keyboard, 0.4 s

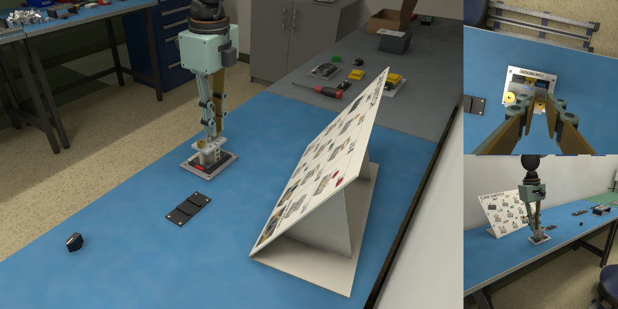R -49 449 743, 0 100 0, 54 0 84, 20. Base. Camera 553, 0 59 81, 100 1 0

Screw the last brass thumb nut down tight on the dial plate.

> d3 w2 e30 x4
